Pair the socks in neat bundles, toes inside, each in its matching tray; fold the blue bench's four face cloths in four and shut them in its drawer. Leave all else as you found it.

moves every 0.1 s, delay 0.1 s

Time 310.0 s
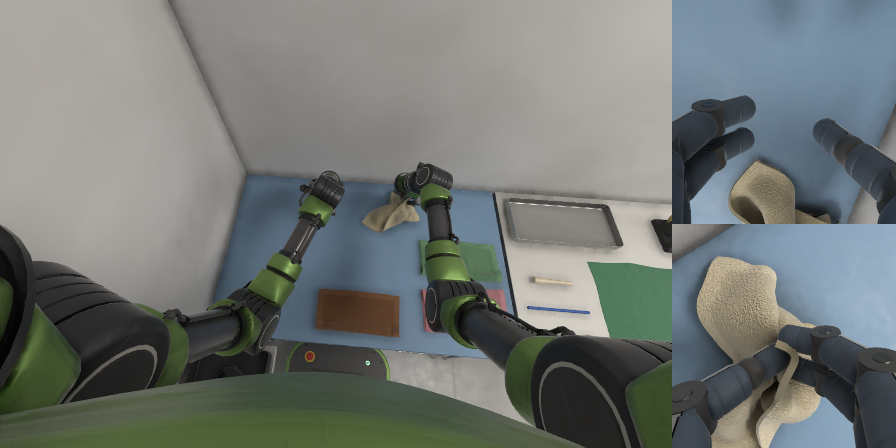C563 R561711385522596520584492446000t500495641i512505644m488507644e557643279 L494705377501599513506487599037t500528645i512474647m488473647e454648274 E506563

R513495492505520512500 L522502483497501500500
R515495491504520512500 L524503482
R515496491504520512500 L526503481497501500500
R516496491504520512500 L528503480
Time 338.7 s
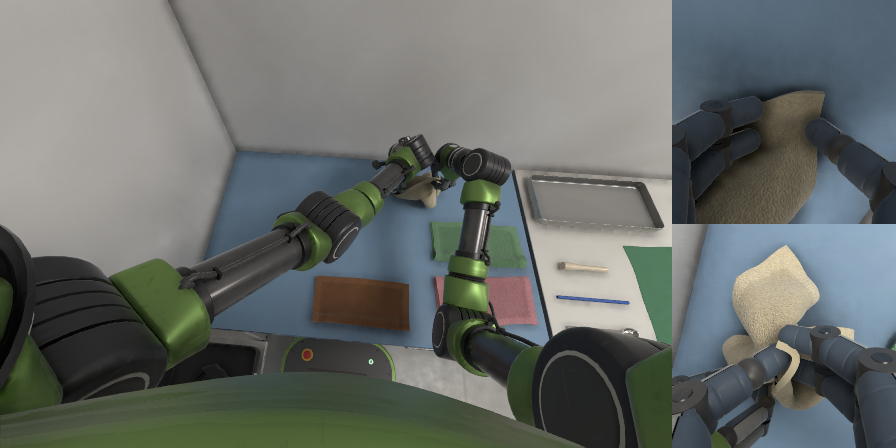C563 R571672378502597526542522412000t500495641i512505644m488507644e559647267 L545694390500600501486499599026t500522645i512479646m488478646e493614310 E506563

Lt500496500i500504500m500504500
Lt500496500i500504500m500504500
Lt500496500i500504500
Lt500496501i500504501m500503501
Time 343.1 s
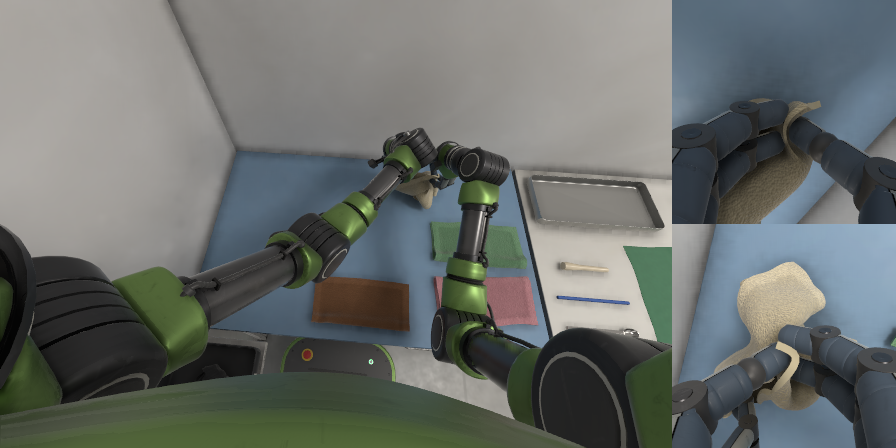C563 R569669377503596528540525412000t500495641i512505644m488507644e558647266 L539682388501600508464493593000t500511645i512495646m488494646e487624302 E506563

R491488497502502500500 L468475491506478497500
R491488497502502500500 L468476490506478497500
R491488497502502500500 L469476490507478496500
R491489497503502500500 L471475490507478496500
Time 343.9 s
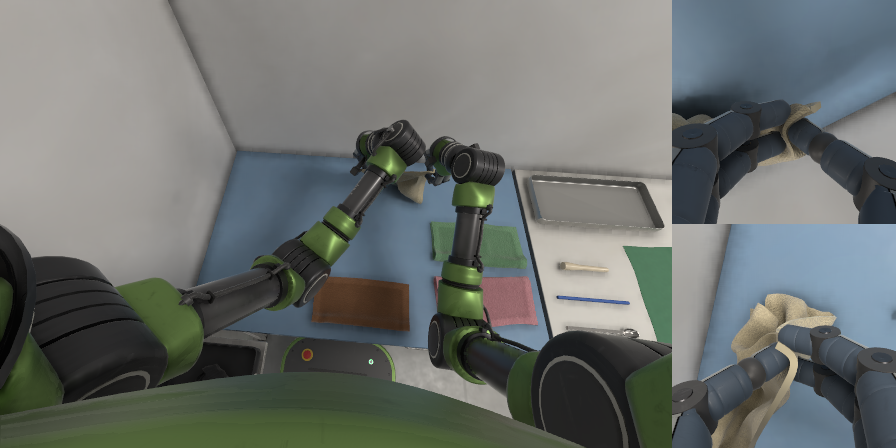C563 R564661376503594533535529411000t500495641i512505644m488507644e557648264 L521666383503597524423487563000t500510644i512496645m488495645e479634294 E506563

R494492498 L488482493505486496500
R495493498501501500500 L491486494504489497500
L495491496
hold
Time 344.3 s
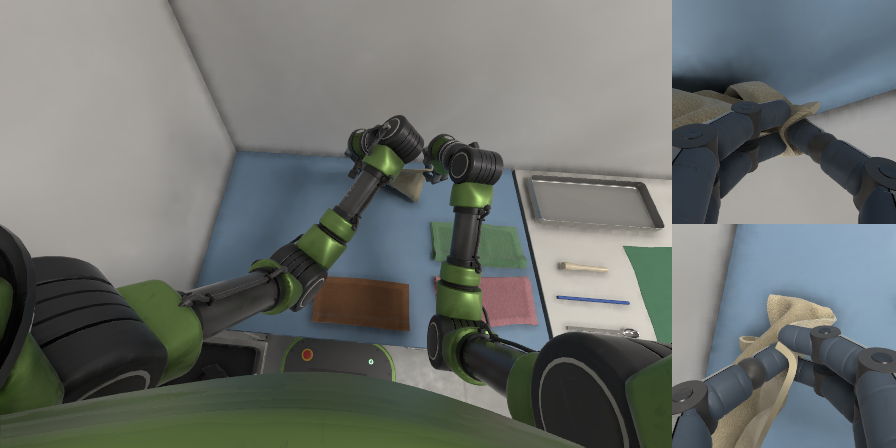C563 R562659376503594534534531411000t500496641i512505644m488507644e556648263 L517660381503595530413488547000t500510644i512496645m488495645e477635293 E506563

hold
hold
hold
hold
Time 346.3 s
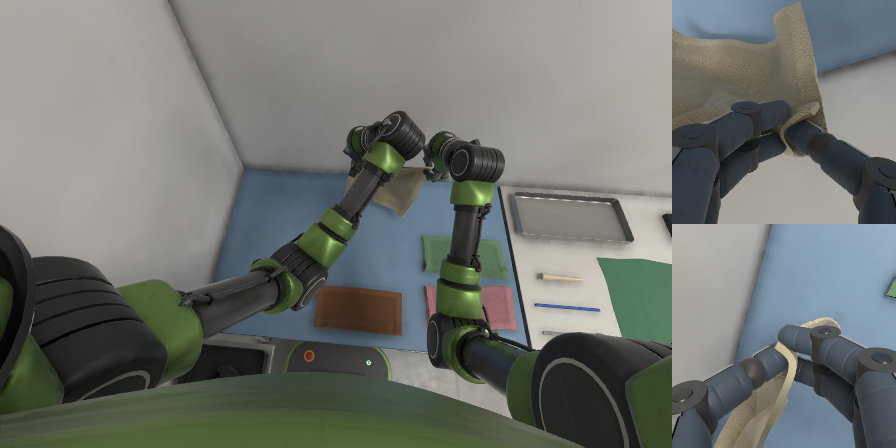C563 R562657376503594534533531411000t500496641i512505644m488507644e556648264 L516657381503595531411488545000t500510644i512496645m488495645e478635293 E506563

R499476499e500473499 L499476499e499473500
R499483499e500477498 L499482499e499477500
hold
R499496499
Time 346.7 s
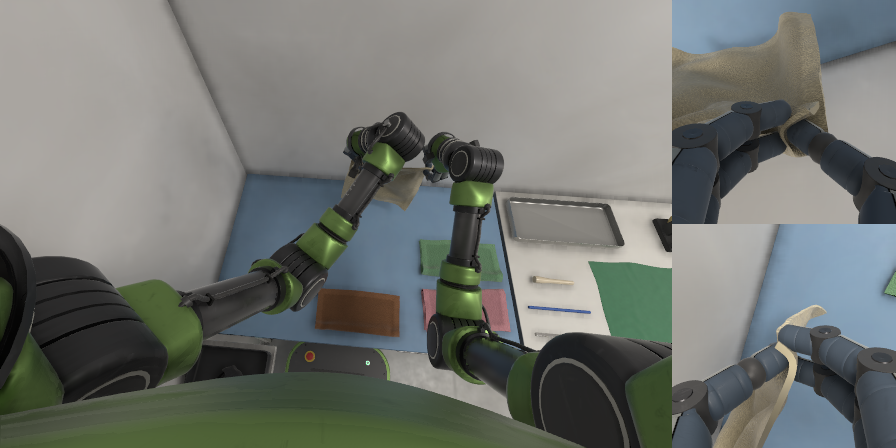C563 R562658376503594534533531411000t500496641i512505644m488507644e556648263 L516658381503595531411488545000t500510644i512496645m488495645e477635293 E506563

hold
hold
hold
hold
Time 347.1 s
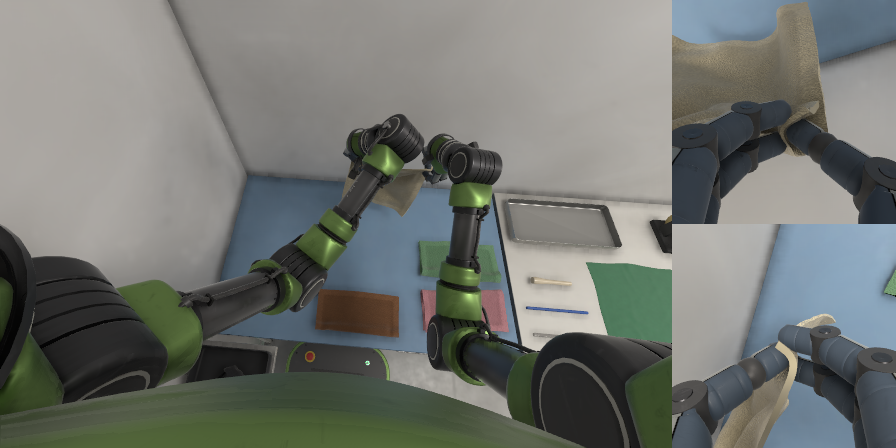C563 R562659376503594534533531411000t500496641i512505644m488507644e556648263 L516659381503595531411488545000t500510644i512496645m488495645e477635292 E506563

hold
hold
hold
hold
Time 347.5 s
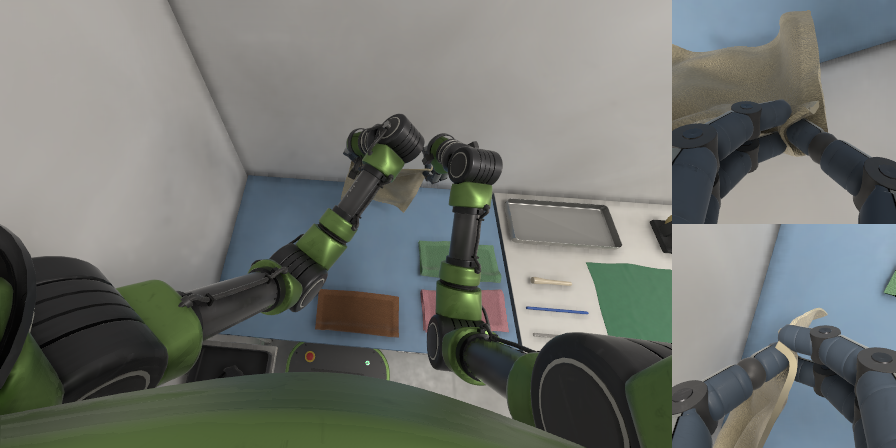C563 R562658376503594534533531411000t500496641i512505644m488507644e556648263 L516658381503595531411488545000t500510644i512496645m488495645e477635292 E506563

hold
hold
hold
hold
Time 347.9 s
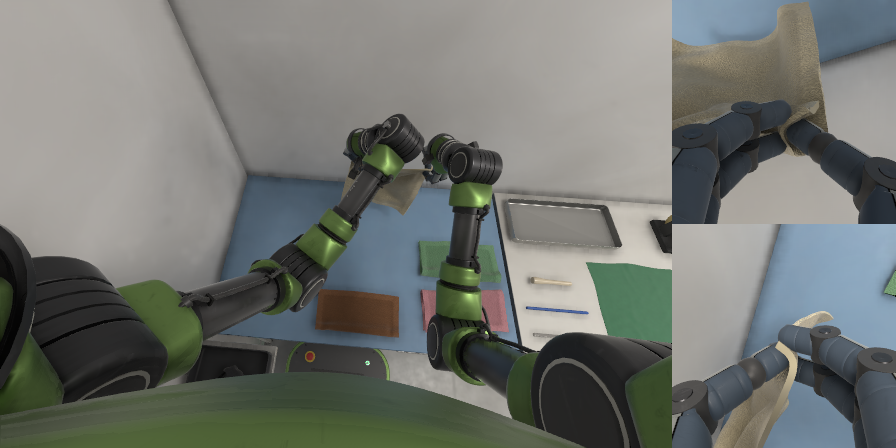C563 R562658376503594534533531411000t500496641i512505644m488507644e556648263 L516658381503595531411488545000t500510644i512496645m488495645e477635292 E506563

hold
hold
hold
hold
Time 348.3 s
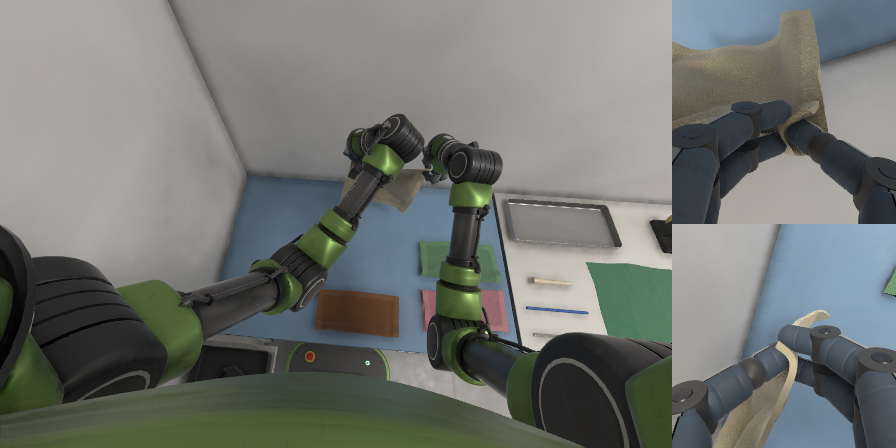C563 R562658376503594534533531411000t500496641i512505644m488507644e556648263 L516658381503595531411488545000t500510644i512496645m488495645e477635292 E506563

hold
hold
hold
hold
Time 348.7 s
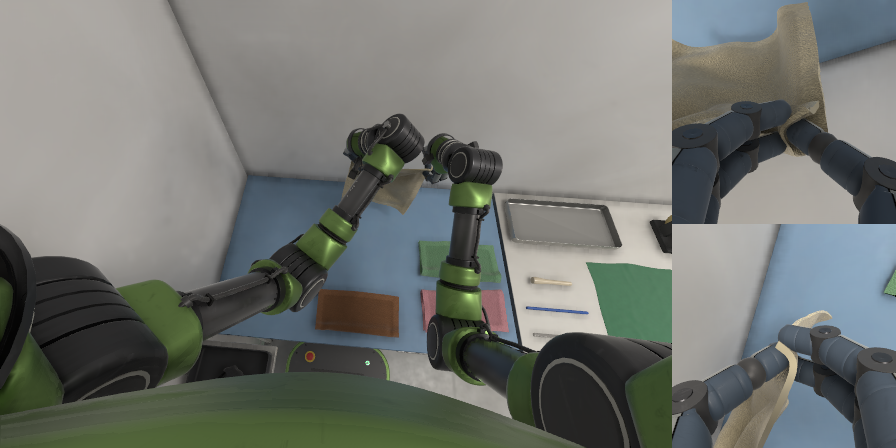C563 R562658376503594534533531411000t500496641i512505644m488507644e556648263 L516658381503595531411488545000t500510644i512496645m488495645e477635292 E506563

hold
hold
hold
hold
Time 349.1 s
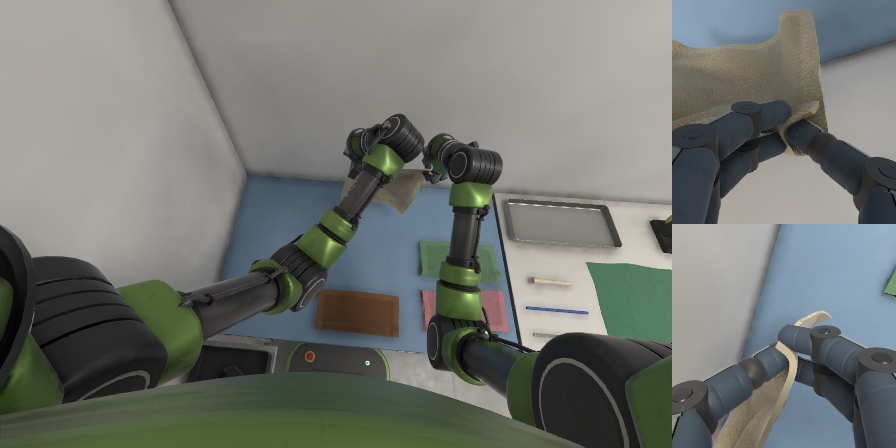C563 R562658376503594534533531411000t500496641i512505644m488507644e556648263 L516658381503595531411488545000t500510644i512496645m488495645e477635292 E506563

hold
hold
hold
hold
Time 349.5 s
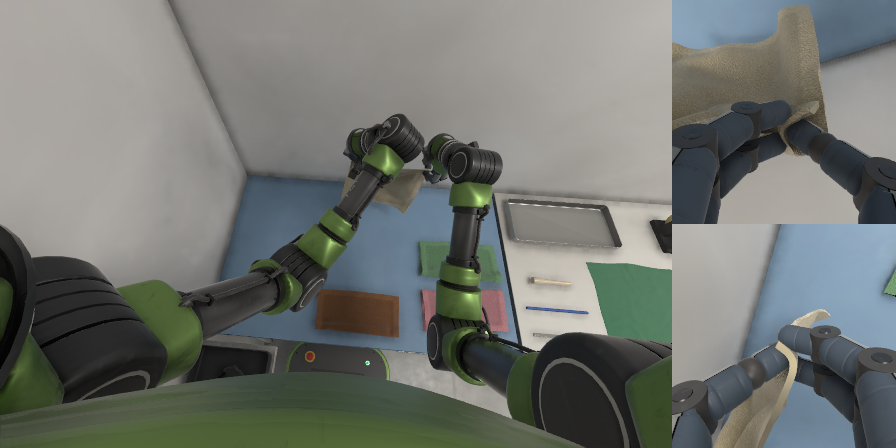C563 R562658376503594534533531411000t500496641i512505644m488507644e556648263 L516658381503595531411488545000t500510644i512496645m488495645e477635292 E506563

hold
hold
hold
hold
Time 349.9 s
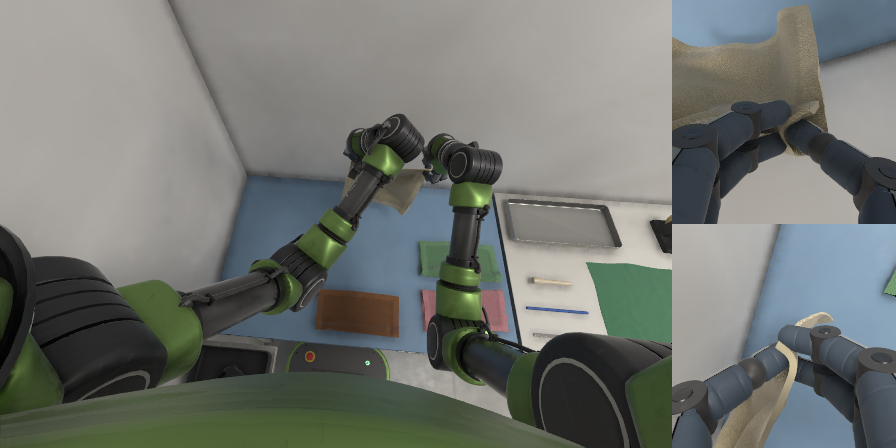C563 R562658376503594534533531411000t500496641i512505644m488507644e556648263 L516658381503595531411488545000t500510644i512496645m488495645e477635292 E506563

hold
hold
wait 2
R500499506 L498500506
R500500512 L497501513501500500500
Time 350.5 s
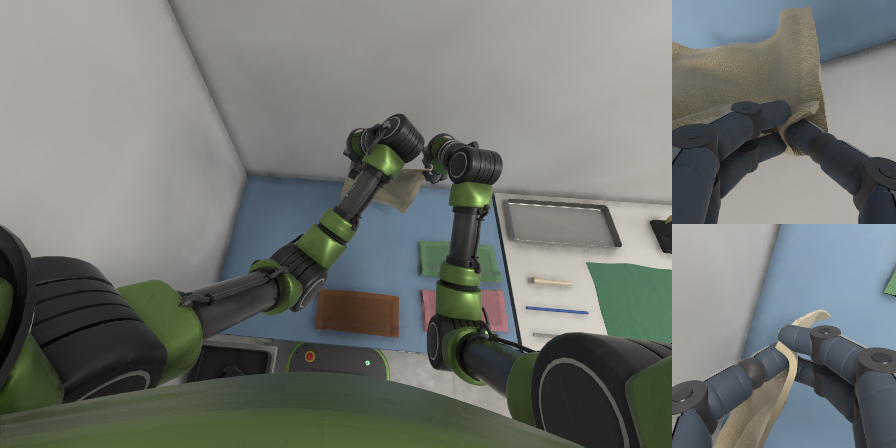C563 R562658376503594534533531411000t500496641i512505644m488507644e556648263 L516658381503595531411488545000t500510644i512496645m488495645e477635292 E506563

R501501517 L497502518502499499500
R501503517 L497502519
R501504514 L497504516502500499500
R500504511 L497505513
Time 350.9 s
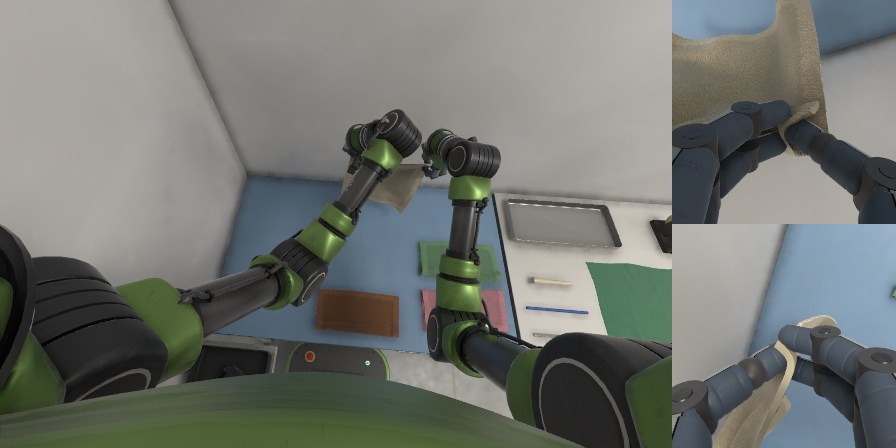C563 R562659381503594534533531411000t500496641i512505644m488507644e557647267 L516659386503595532411488544000t500510644i512496645m488495645e478634295 E506563

R500505507 L498506509502500500500
R500506504 L499507505502500500500
R500510502 L499510502
R499514499 L499513500
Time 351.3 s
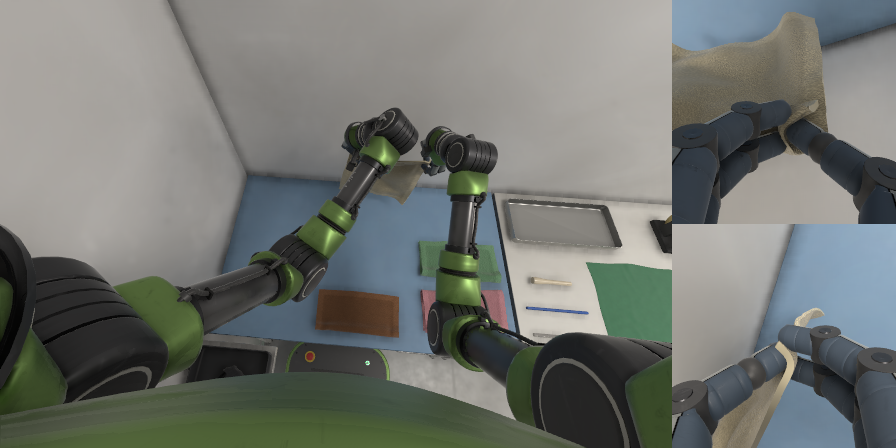C563 R562661384503594534533531411000t500496641i512505644m488507644e557646269 L515661389503594533411487544000t500510644i512496645m488495645e478633296 E506563

R499518497 L498518498
R499521495 L498521497
R499524491 L498524494500499499500
R498525487501501500500 L498526489
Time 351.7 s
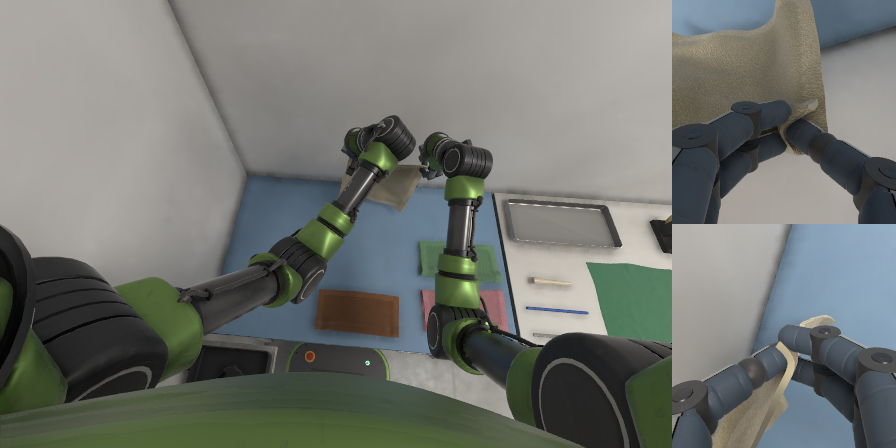C563 R562667384503594534533531411000t500496641i512505644m488507644e557647267 L515667390503594534411487544000t500510644i512496645m488495645e477634295 E506563

R497527480 L498528482499498499500
R496529474501501501500 L497529476499498499500
R496530467501501501500 L496531469499497499500
R496530463 L496532465
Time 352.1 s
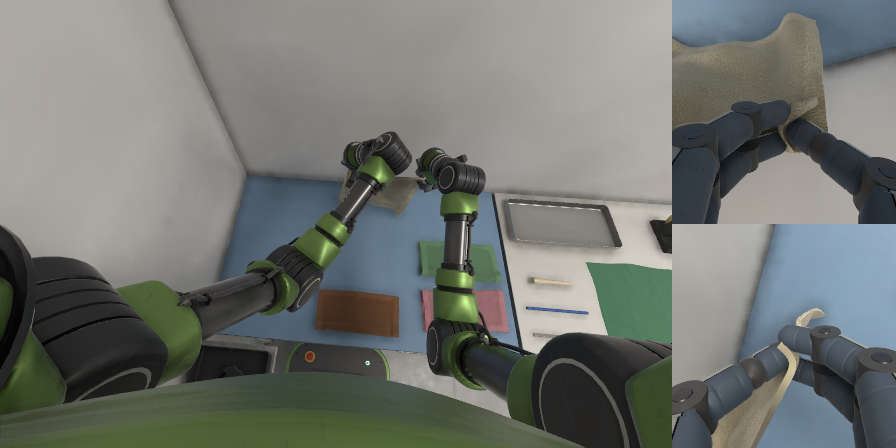C563 R562676378504594535533532411000t500496641i512505644m488507644e556649259 L515676385504594533410488543000t500510644i512496645m488495645e475636291 E506563

R496531460501501500500 L495533462499498500500
R495532459 L495533461498498500500
R495532459501502500500 L495532461498497499500
R495532461 L495532462498497499500
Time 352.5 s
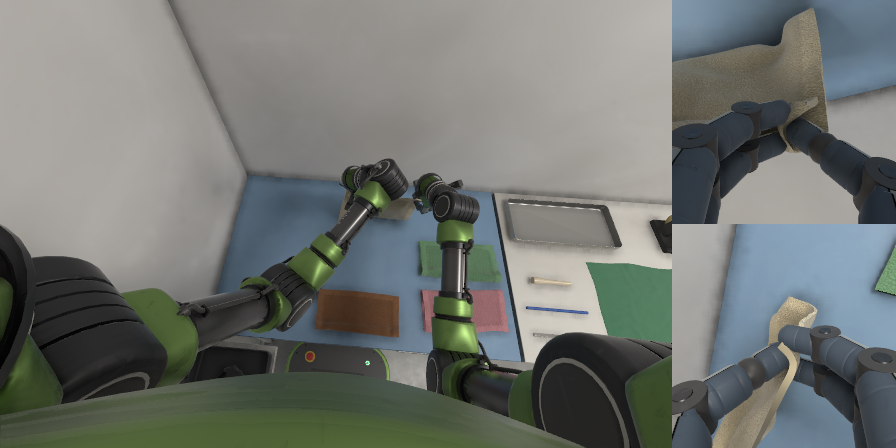C563 R561686367503593536531533411000t500496641i512505644m488507644e554651246 L514687374503595532409489541000t500510644i512496645m488495645e471641284 E506563

R496532463 L496531464498497499500
R496531464 L496531466498497499500t500472483
R496531465 L496531467498497499500
R496531465500501501500 L496531467498496499500
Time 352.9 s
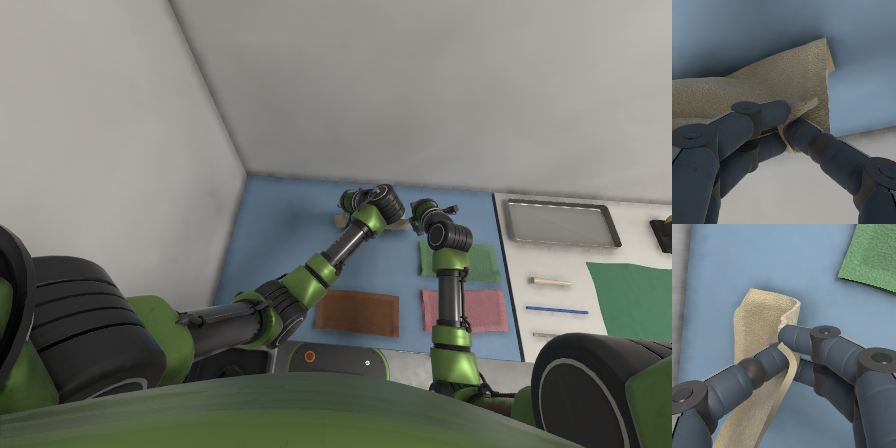C563 R560697355504593536530533411000t500496641i512505644m488507644e553650233 L512697362503595530408491538000t500510644i512496645m488496645e467645276 E506563

R496531465 L496530467497496499500
R496530465501501500500 L496530467
R496529466 L496529467497497499500
R496528468 L496529468497497500500
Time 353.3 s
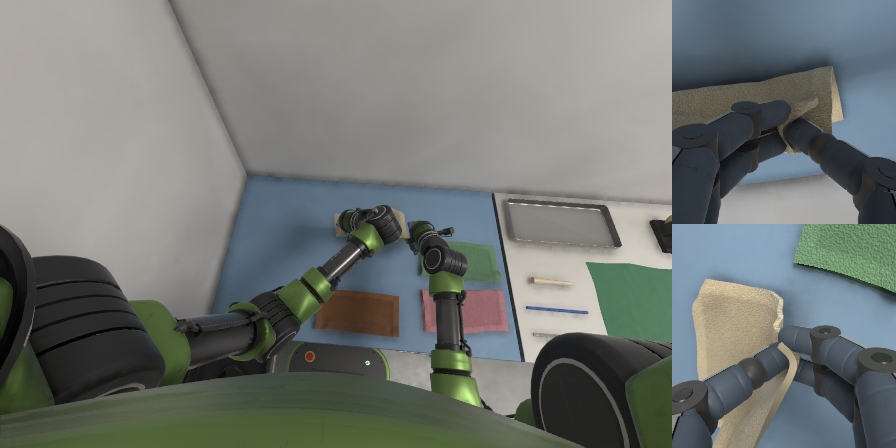C563 R558707343504593536529534410000t500496641i512505644m488507644e551649222 L511707352503596528406493534000t500510644i512496645m488495645e463647271 E506563

R497527469501501500500 L496527470497496499500
R497526470 L497526472497496499500
R497524472 L497523474497496499500
R497522474 L497522476497496500500
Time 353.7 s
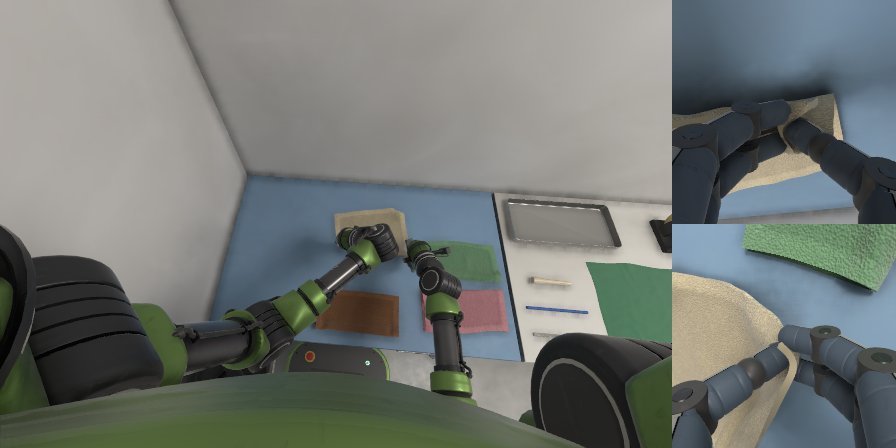C563 R557716334504593537529535411000t500496641i512505644m488507644e551647215 L510717342503597525405495531000t500510644i512496645m488495645e461648268 E506563

R497521475 L497520477496496500500
R497520477 L497519478496496499500
R497518478 L498517480496496499500
R498516480 L498516482496496499500
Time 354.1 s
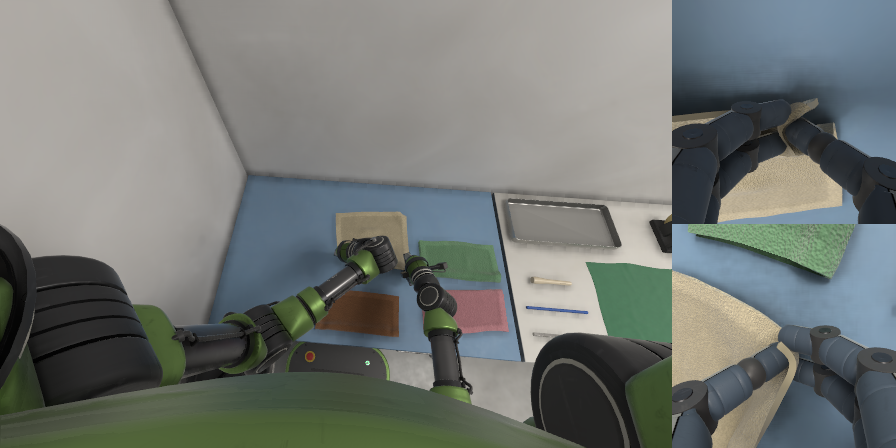C563 R556723326504593537528535411000t500496641i512505644m488507644e550645210 L510724334502598521404496527000t500510644i512496645m488496645e460648266 E506563

R498511486 L499511487
R499506491
hold
L499500499499500500500
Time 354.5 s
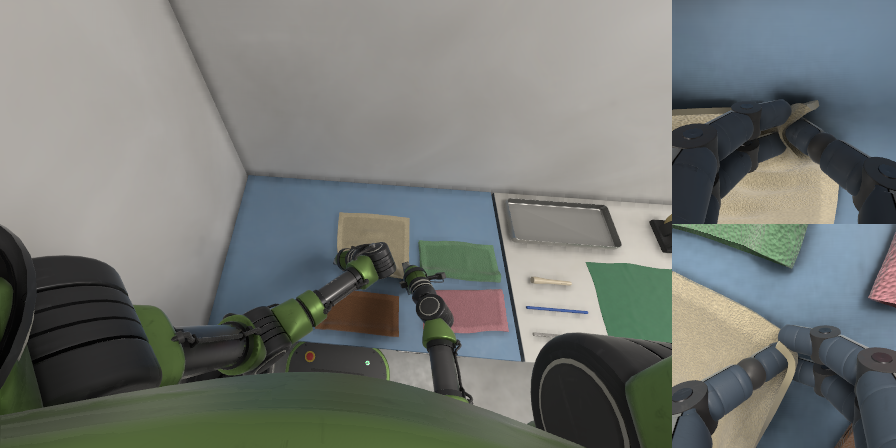C563 R556728321504593537528535411000t500496641i512505644m488506644e550644207 L509728330502598518403498524000t500509644i512496645m488496645e460649265 E506563

hold
hold
hold
Rt500517490i500486493m500485492 Lt500476486i500518490m500518490
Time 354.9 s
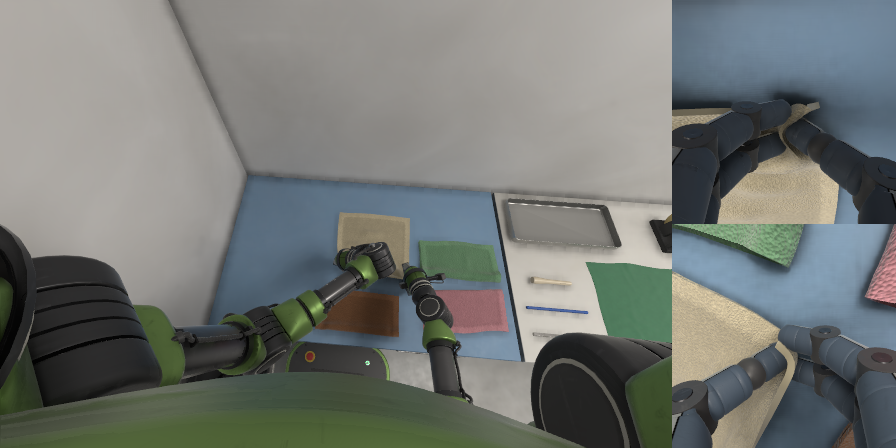C563 R556728320504593537528535411000t500496641i512505644m488507644e550644207 L509728330502599517403498524000t500509644i512496645m488495645e460649266 E506563

Rt500503498i500499499m500498498 L499500499t500491494i500503496m500503496
Rt500485503i500514502m500513501 L498500499t500510501i500486501m500486501
Rt500479505i500519503m500518503 L498500499499500500500t500517502i500480502m500480502
R500499499t500476505i500521503m500519503 L498500500t500519503i500479502m500480502
Rt500487502i500511501m500511501 L498500500t500511501i500487501m500488501
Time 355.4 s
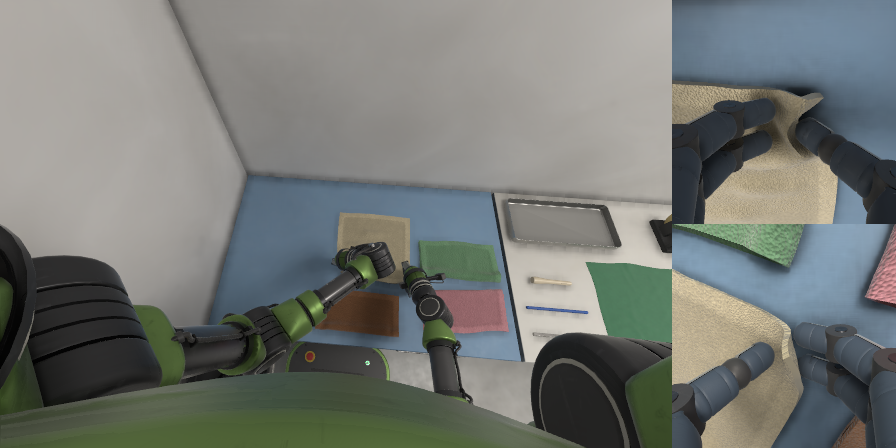C563 R556728320504593537528535411021t500481645i512518646m488519646e550644207 L509728330502599517403498524021t500520645i512482646m488482646e460649266 E506563

R501499498t500496500i500504500m500504500 L497500500499500500500t500503500i500495500m500496500
R501499497 L497499499
R501498496 L497499499499500500500i500501500
R501497496t500501500m500499500 L496498499499500500500
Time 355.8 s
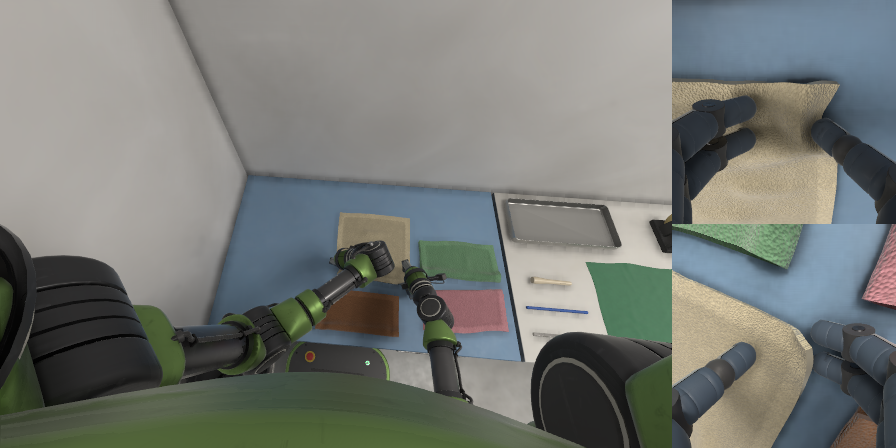C563 R556728320504593537528535411036t500473645i512525646m488526646e549644207 L508728330502599516403498524035t500526645i512474647m488474647e459649266 E506563

R501496496 L496498499
R501495497 L496497499499500500500
R500492498499500500500 L496495499499503501500
R500489499498500500500 L496491500500505501500
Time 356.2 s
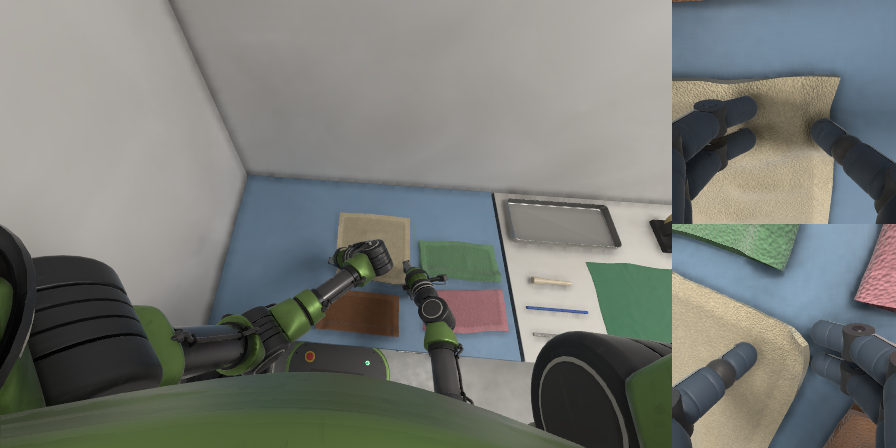C563 R557727319504593537528535411034t500474645i512525646m488525646e549643206 L507728330502599514403498524035t500526645i512475647m488474647e459649265 E506563

R499485499497500500500 L495485500500508501500
R499482499497500500500 L495481501500509501500
R499483501497500501500 L496481502500510501500
R499486504497500501500 L497484504500510502500
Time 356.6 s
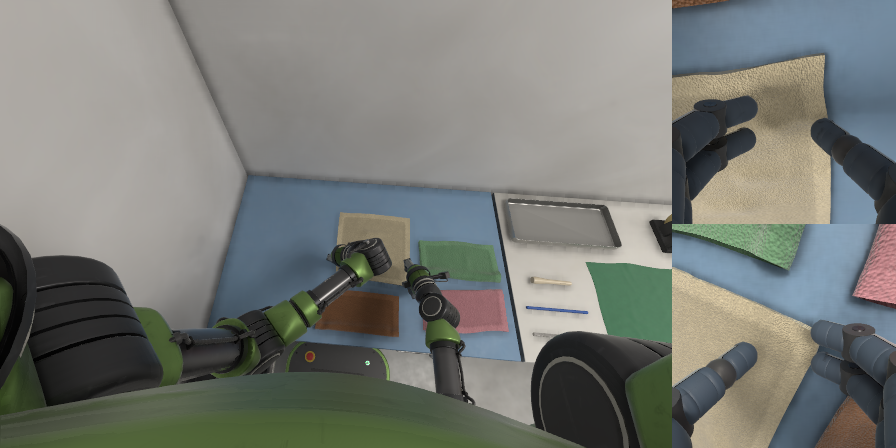C563 R557722319504594535528532410034t500474645i512525646m488525646e549643205 L506723330502599514405497532034t500526645i512475647m488474647e457649264 E506563

R498488507496500501500 L497485505499513502500
R498488510496501500500 L497484508498516502500
R498487512495501500500 L497482509498519502500
R499487513495502501500 L497482511498520502500
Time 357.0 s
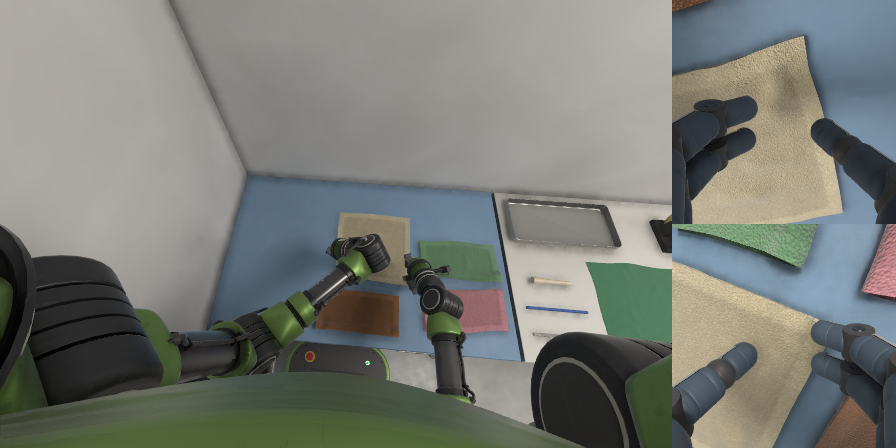C563 R556718321503595530528528408034t500474645i512525646m488525646e549643206 L505718332502599512411496546034t500526645i512475647m488474647e455650262 E506563

R499487515494501501500 L496483511498521503500
R498488514494501501500 L496485512498521503500
R498489516494501501500 L497488511498522503500
R498490515494501501500 L498491512498522502500
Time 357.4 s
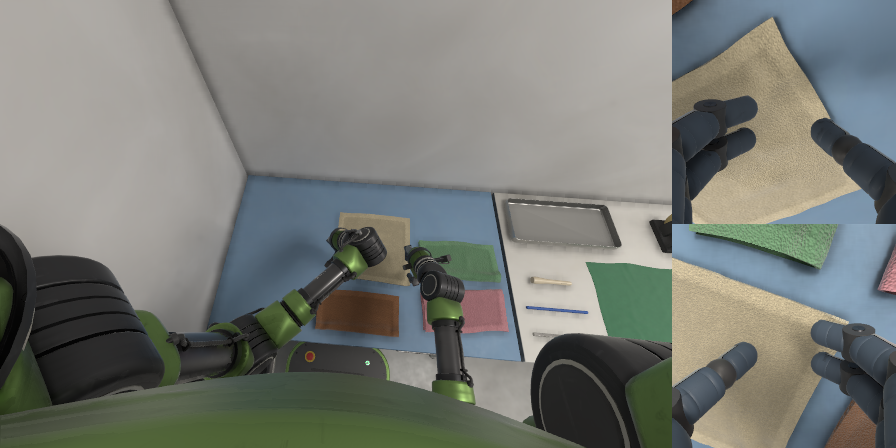C563 R556714326502597524526523406034t500474645i512525646m488525646e551645211 L504713336501600509425495566034t500526645i512475647m488474647e453650262 E506563

R499492516494502501500 L498494512498522502500
R499494516494502501500 L499496512498521501500
R499496516494502501500 L499498512499521501500
R500496516494502501500 L499498513499522501500
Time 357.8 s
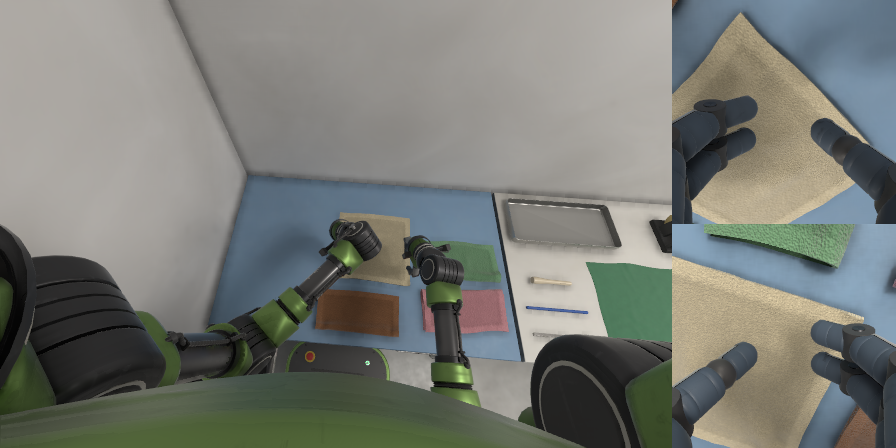C563 R556712331502598517524516404034t500474645i512525646m488525646e552648218 L504711340501600506443496582034t500526645i512475647m488474647e452650261 E506563

R500497516495502501500 L499499513499522501500
R500497517495502500500 L499498513499522501500
R500498518495502500500 L500499513499522501500
R500497518494502500500 L500499514499522501500
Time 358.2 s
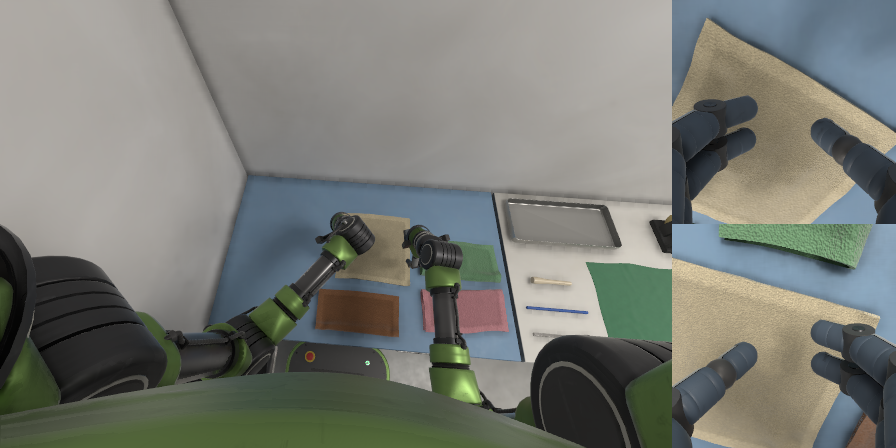C563 R556711337501599511522511403034t500474645i512525646m488525646e553649226 L504711344501600504466497594034t500526645i512475647m488474647e451650261 E506563

R500498518494502501500 L501499514499522501500
R500498519495502501500 L500499514498521500500
R500498518495502501500 L500499513498520500500
R500498516496502500500 L500499511499518500500
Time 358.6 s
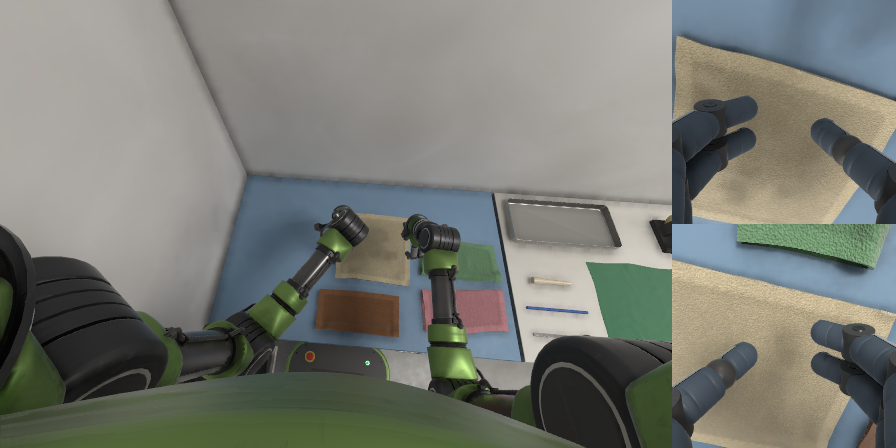C563 R556711343500600505520505402034t500474645i512525646m488525646e553650236 L504711349501600501490499599034t500526645i512475647m488474647e452650263 E506563

R500498512497502500500 L500499509499515501500
R500499509497501500500 L500499507500511500500
L500499504500507500500
hold
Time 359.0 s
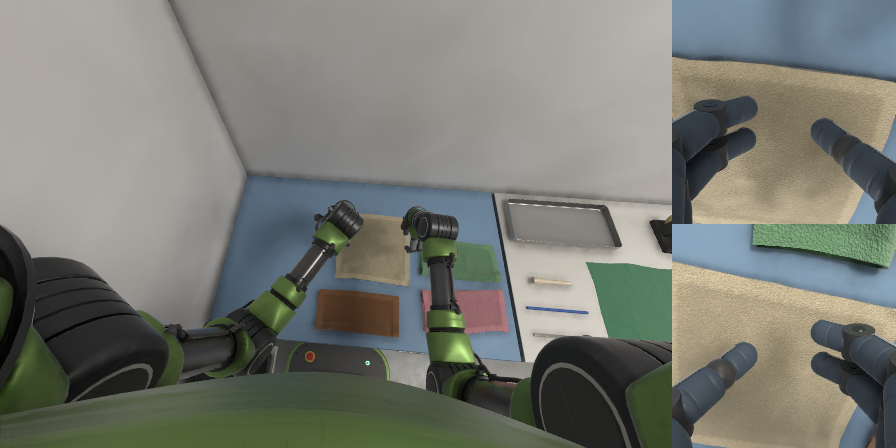C563 R556710347500600501518500402034t500474645i512525646m488525646e554651242 L504711352500600500506500600034t500526645i512475647m488475647e452650264 E506563

R500499500 L500499500
hold
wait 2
R499514499500501500500t500498500i500502500m500502500 L501514500t500502500i500498500m500498500
R499529499500502500500 L502528501
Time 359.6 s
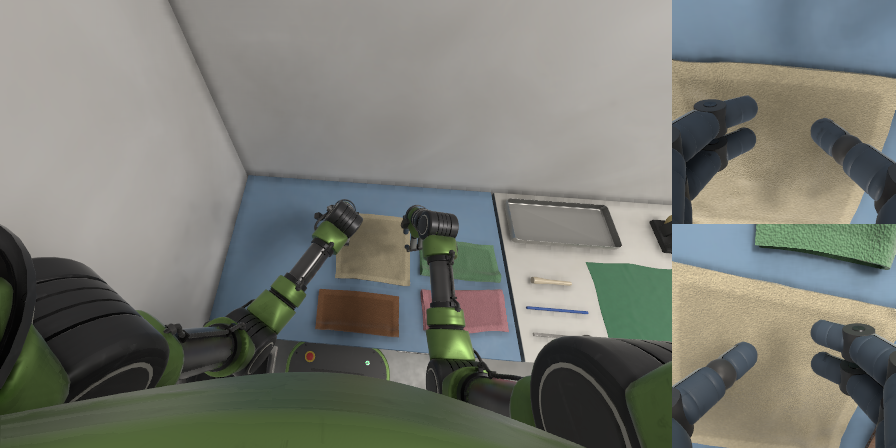C563 R556710347500600500518500402034t500474645i512525646m488525646e554651244 L504711353500600500508500600034t500526645i512475647m488474647e452650265 E506563

R499538499 L503538501m500499500
R499537499501502500500 L503538501
R499532499501502500500 L502533500
R499527498 L501527500
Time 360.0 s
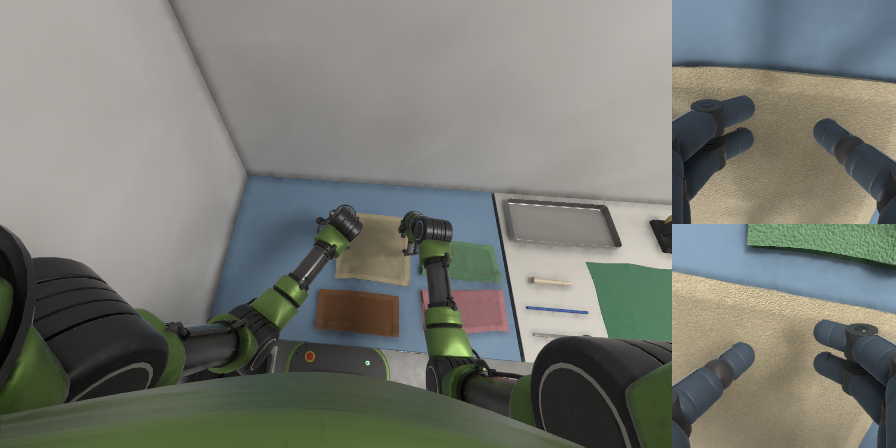C563 R556721347500600500516500401038t500472646i512527646m488527646e554651245 L505721353500600500508500600038t500528645i512473647m488473647e454649267 E506563

R500521498 L501520499
R500516498500501500500 L500516499
R500512499 L500512499
R499508500 L500508499
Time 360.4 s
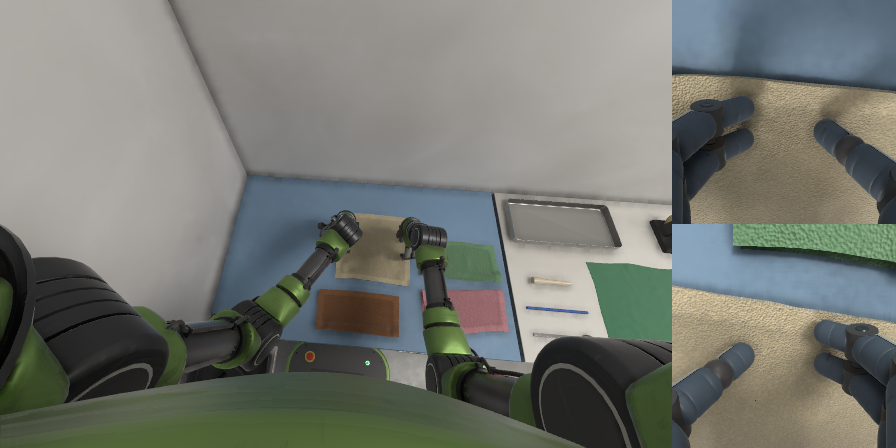C563 R556729347500600500515500401038t500472646i512527646m488527646e554651246 L506729353500600500508500600038t500528645i512473647m488473647e455649268 E506563

R499505500 L500505500
L499503499
hold
Ri500499500
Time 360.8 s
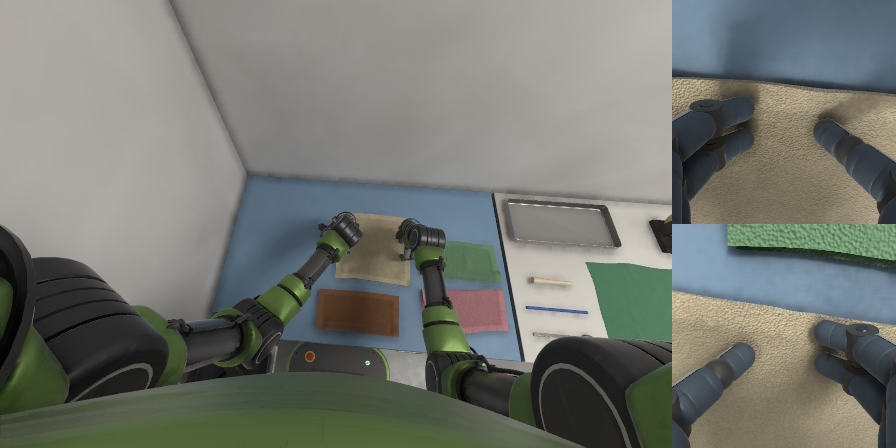C563 R556731348500600500514500401038t500472645i512527646m488527646e554651248 L506730354500600500508500600038t500528645i512473646m488473646e456649270 E506563

Lm500499500
Ri500499501
Rt500504500i500496500m500496500 Lt500495500i500505500m500504500
hold
Rt500505500i500495500m500496500
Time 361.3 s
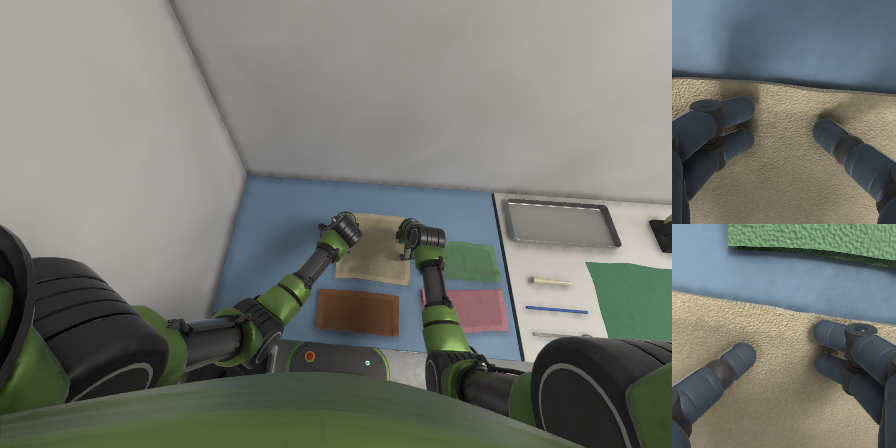C563 R556730348500600500514500401035t500474645i512526646m488526646e554651248 L506730354500600500508500600035t500526645i512474646m488474646e456649270 E506563

Rt500504500i500496500m500496500 Lt500495500i500504500m500504500
Rt500504500i500496500m500496500 Li500504500m500504500
Rt500504500i500496500 Lt500496500i500504500
Rt500504500i500496500m500496500 Lt500496500i500504500m500504500
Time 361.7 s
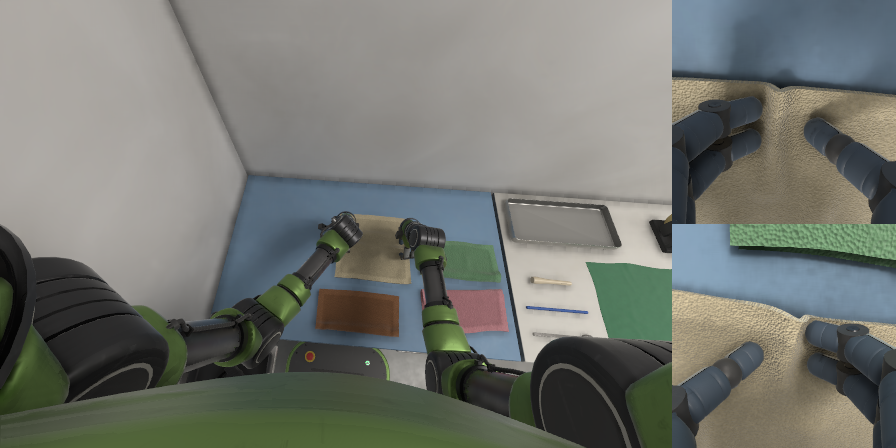C563 R556730348500600500514500401026t500478645i512522646m488522646e554651248 L506730354500600500508500600025t500521645i512478646m488479646e456649270 E506563

Rt500504500i500496500 Lt500496501i500504501m500504501
Rt500504501i500496501m500496501 Lt500496501
Rt500504501i500496501 Lt500495500i500504500m500504500
Rt500505500i500496500m500496500 Lt500494500i500505500m500505500
